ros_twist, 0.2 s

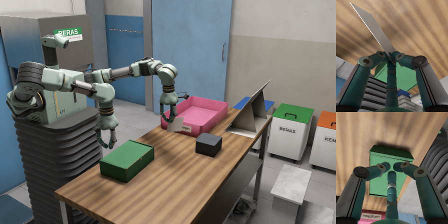R 468 -123 1042, 0 0 -100, -95 33 0, 8, tips 0 -12 147, 10 6 146, -10 6 147. L 600 200 1067, 7 -3 -100, 93 -37 8, 0, tips 0 7 147, 6 -5 147, -6 -4 146. Base. Camera 1236 -998 1664, -44 81 -38, 88 48 1

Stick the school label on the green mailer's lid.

right_twist: {linear: {x: 0.000, y: 0.000, z: 0.000}, angular: {x: 0.00, y: 0.00, z: 0.00}}
right_gripper: {position: 0.008}
right_thumb: {thumb_x: 0.000, thumb_y: 0.000, thumb_z: 0.000}
right_index: {index_x: 0.000, index_y: 0.000, index_z: 0.000}
right_middle: {middle_x: 0.000, middle_y: 0.000, middle_z: 0.000}
left_twist: {linear: {x: -0.035, y: -0.055, z: 0.018}, angular: {x: -0.40, y: 0.12, z: 0.58}}
left_gripper: {position: 0.000}
left_thumb: {thumb_x: 0.000, thumb_y: 0.000, thumb_z: 0.000}
left_index: {index_x: 0.000, index_y: 0.000, index_z: 0.000}
left_middle: {middle_x: 0.000, middle_y: 0.000, middle_z: 0.000}
cmd_vel: {linear: {x: 0.000, y: 0.000}, angular: {z: 0.00}}
